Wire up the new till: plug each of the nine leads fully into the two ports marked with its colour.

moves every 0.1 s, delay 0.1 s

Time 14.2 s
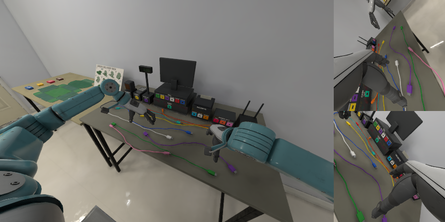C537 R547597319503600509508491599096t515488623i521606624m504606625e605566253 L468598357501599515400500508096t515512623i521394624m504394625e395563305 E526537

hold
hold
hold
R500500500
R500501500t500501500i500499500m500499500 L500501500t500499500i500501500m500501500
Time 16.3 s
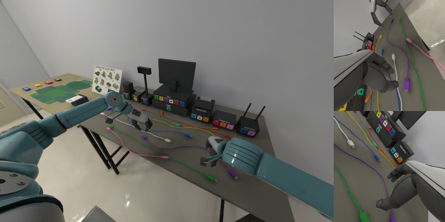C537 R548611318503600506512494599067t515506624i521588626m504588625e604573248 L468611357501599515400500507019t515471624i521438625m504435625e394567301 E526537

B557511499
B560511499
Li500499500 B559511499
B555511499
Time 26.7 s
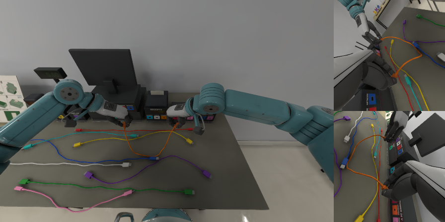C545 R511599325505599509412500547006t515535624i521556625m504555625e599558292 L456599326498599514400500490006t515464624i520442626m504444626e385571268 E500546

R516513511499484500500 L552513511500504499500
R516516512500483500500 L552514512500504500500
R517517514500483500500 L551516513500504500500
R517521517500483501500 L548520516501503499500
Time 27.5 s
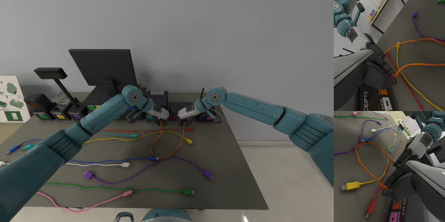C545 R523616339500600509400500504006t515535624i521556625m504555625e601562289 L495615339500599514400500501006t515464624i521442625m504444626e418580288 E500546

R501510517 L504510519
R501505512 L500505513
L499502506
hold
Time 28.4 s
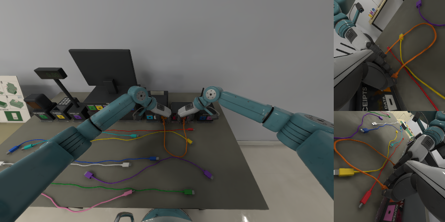C545 R524619346500600510400500501006t515535624i521556625m504555625e596564292 L497619346500599515400500501006t515464624i521442625m504444626e425580291 E500546

R498499503501493499500 L500500504503510500500
L500500502501504500500
hold
hold
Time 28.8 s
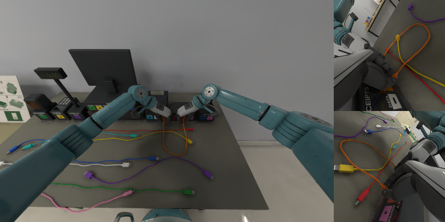C545 R523619347500599511400501492006t515535624i521556625m504555625e593564293 L497619348503598518401501514006t515464624i521442625m504444626e426579292 E500546

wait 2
R500500500
hold
R500500501
R500500502 L499500502500500499500
R500500503 L499500503
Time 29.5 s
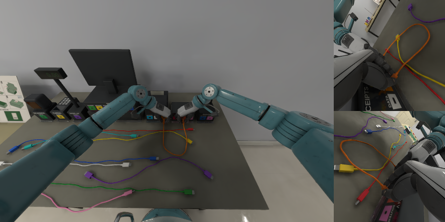C545 R524619347500599511400501492006t515535624i521556625m504555625e593564293 L497619348503598518401501514006t515464624i521442625m504444626e426579292 E500546

R500500504 L500500504
R500500504 L501499504
R500500504
L500500503
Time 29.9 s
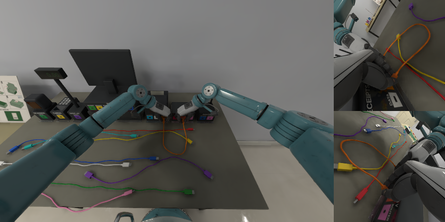C545 R523619348500599510400501492006t515535624i521557625m504555625e592564294 L497619349504598518401502514006t516464624i521442625m504444626e427579292 E500546

hold
L500500502
hold
Li500510496
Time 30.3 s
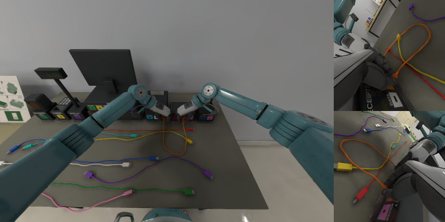C545 R523619348500599510400501492006t515535624i521557625m504555625e591564294 L497619349504598518401502514006t516464624i521442625m504444626e427578292 E500546

hold
R501500503502498501500t502524490i499485494m501492496 L499500504501502500500t501476490i499515494m500510495
R502500505503494501500t502526489i499484493 L499500506502507500500t502474489
R503500508503493501500m501491495 L498501508504508500500i499516494m501511495
R503501510504494500500i499483493 L498501511504506500500
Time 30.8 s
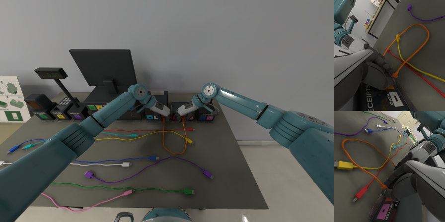C545 R524619349499599512401501488006t516536624i521557625m505556625e591565294 L497619350505598519402501518005t516463624i521442625m503444625e428578293 E500546

R503501511504497500500 L497501511504503500500
R504501512503499500500 L497501511503501500500
R504501512503500500500 L497502512503500500500t498476489i497518492m500512494
R504501512503501500500 L497502512
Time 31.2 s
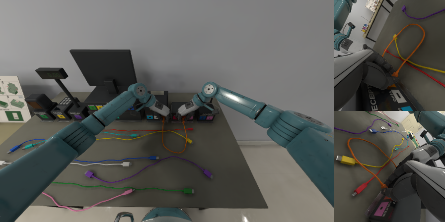C545 R524619351498599515402501482005t517537624i520558625m505556625e590565295 L496619352507597522403501525005t518462624i523441626m505444626e429577294 E500546

R504501512 L496502510
L496502510502499500500
hold
R504501512 Lt500476489m499511494
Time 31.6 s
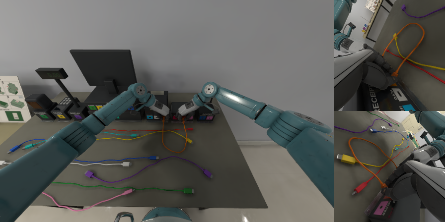C545 R524619351498599516402501481005t518537623i521558625m505557625e590565295 L496619353507597523403501525005t518462623i522440626m505443626e429577295 E500546

hold
R503502511502501500500t502526489i499481492m499489495
R503501511t502526488
R502501512
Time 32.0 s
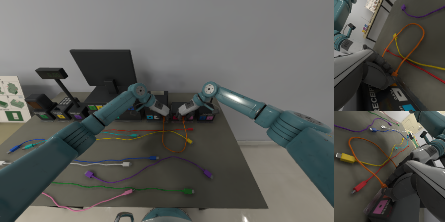C545 R524619352497599517402501482005t517538623i520559625m505557625e590565295 L496619352507597524403501525005t518461623i522440626m504443626e429577294 E500546

R502501513 L497502510
hold
R502501513503502500500
hold
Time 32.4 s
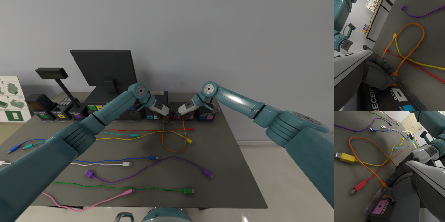C545 R524619352497599516402501481005t518538623i519559625m504557625e589565296 L496619353507597524403501525005t518461623i522440626m504443626e429577295 E500546

hold
R501501506501501500500t500519492i501484494m501492496e502496501 L498501505501500500500t500482493i498515495m500508497
R500500501500500500500t500507498i501495499m500497499 L500501501500500500500t500494498i499505499m500503499
R500500501t500499500i499500500m500501500 L500501501500500500500t500501500i500499500m500499500
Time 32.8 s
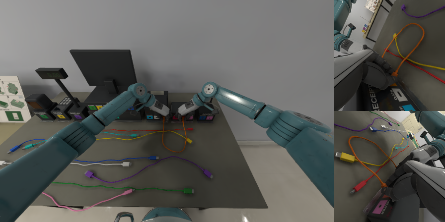C545 R524619352497598517402501481005t518538623i519559626m504557625e590565295 L496619352507597524403501526005t518461623i521440626m504443626e429577294 E500546

R500500501500500500500i499501500 Lt500501500i501499500
Rt500499500i499502500m500502500 Lt500501500i501498500m500498500
Rt500499500i500502500m500503500 L499499501t500502500i500498500m500498500
R500495499t500495500i500505500m500507500 L500493498t499506500i500495499m500493499
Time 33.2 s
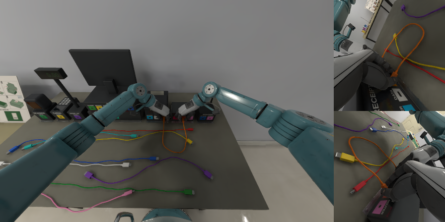C545 R524619351497599517402501481010t518535624i519561626m504559626e591564294 L496619351507597524403501526010t518463624i522437626m504441626e428577293 E500546

R500489495t498491500i501506500m500508500 L500487494500499500500t498509500i499494499m500490499
R500484490500503500500i501504499 L500483489500495500500i500496499m500493499
R500483486499507501500t498496501i501501500 L500483485499490500500t498504501i499500500m500498500
R500484484499511501500i501500500 L500485483499486499500i500502500
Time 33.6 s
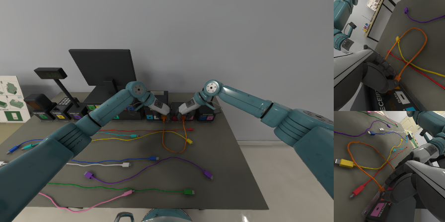C545 R524614348498598517401501484024t517528624i520566625m504567626e594562293 L496614348506597524402501521025t517472624i521432625m504432625e426577292 E500546

R499486484499513501500t499500500 L500487483499483499500
R499489483499514501500 L500489484499482499500t499500500
R499490484499514501500 L500490484499481499500
R499491487499514501500e513492494 L497492485499481499500
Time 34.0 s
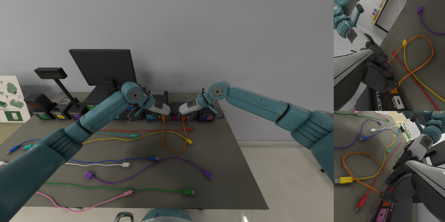C545 R524609341500599516400499503025t516527624i521566626m504567626e602560290 L496608341501597524400502496024t515472625i521434625m504433625e419580289 E500546

R498492490499514501500 L493492486499481499500e487503493
R497494491498515501500 L488493488499482499500
R496495493498515501500 L484493489499482499500
R496495494499514501500 L478494490499481499500
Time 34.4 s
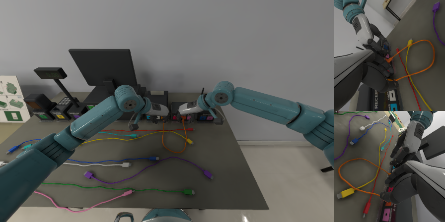C545 R523605336502599514403498525025t516527624i521566626m504567626e606557287 L492605335496597523405503469024t515473624i521434625m504433625e413581285 E500546

R496495495499514501500 L473496491499481499500
R496496496499515501500 L467497493499482500500
R495497497499515501500 L463498495499482500500
R495497497499514501500 L461498495499482499500
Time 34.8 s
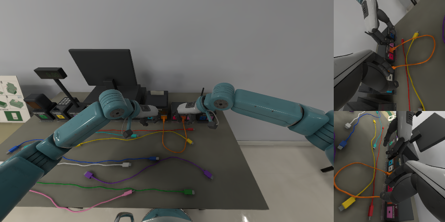C545 R521603334503599513411497545025t516527624i521566626m504567626e607557287 L479603332491598520417504444024t515473624i521434625m504433625e405583279 E500546

R495497497499514501500 L460498495499481499500
R495497498499514501500 L460498495499481500500
R494497498499514501500 L460498495499482500500
R494497499499515501500 L460498495499482500500
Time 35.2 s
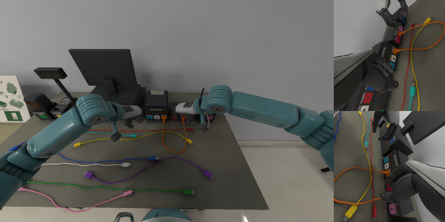C545 R519602333504599511422497562025t516527624i521566626m504567626e605558288 L462602329487598516436504423024t515473624i521434625m504433625e395582271 E500546

R494497499499515500500 L460498495499482500500
R494498499499514500500 L460498495499482499500
R495498499499514501500e490500506 L460498495499481499500
R495498499499514501500 L460498495499481500500
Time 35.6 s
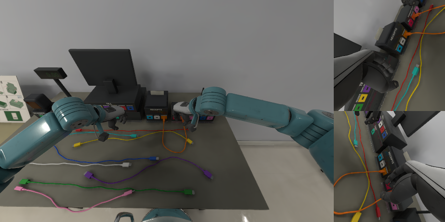C545 R517601333505600508437497578025t516527624i521566626m504567626e601560290 L445601327485598511459504409024t515473624i521434625m504433625e386579262 E500546

R494497500499514501500 L460498495499482500500
R494498500499514501500 L460498495499482500500
R494498500499514500500 L460497496499481499500
R495498500499515500500 L460497496499481499500
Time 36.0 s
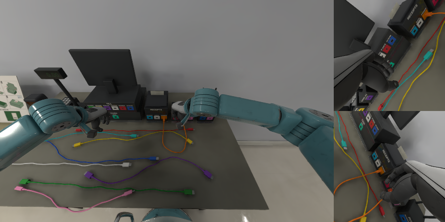C545 R515600332505600505455498589025t516527624i521566626m504567626e596561293 L428600325484599505485503401024t515473624i521434625m504433625e378574254 E500546

R495498500499515501500 L460498495499482500500
R494498499500514501500 L460498495500482500500
R494497499500514500500 L460498495500482500500
R494497500499514500500 L459498495499481500500
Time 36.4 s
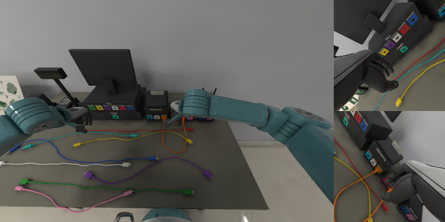C545 R512599332505600503475498597025t516527624i521566626m504567626e589562296 L411599322484599500512502401024t515473624i521434625m504433625e372566246 E500546

R494498500499514501500 L459498495499481499500
R494498500499514501500e483499506 L460498495499482499500e490474487
R495498500499514500500 L461497495499483500500e492472490
R496498500499512500500 L467497496499485500500e495480493
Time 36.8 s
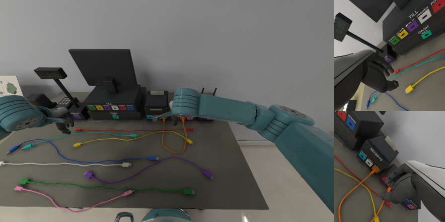C545 R510598332504600501496500600025t516527624i521566626m504567626e582563298 L393598320486599495539500408024t515473624i521434625m504433625e368557240 E500546

R497499499500509501500 L475498497500488500500e497485495
R498499500 L487500498
R499499500500501500500 L496500499500498500500
R500500500
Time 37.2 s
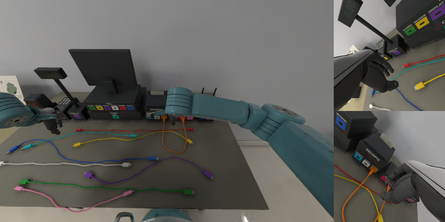C545 R508597332503600500507500600025t516527624i521566626m504567626e577563299 L385598319487599493551500414024t515473624i521434625m504433625e366549237 E500546

hold
hold
B499507500
B498520499
B496534499
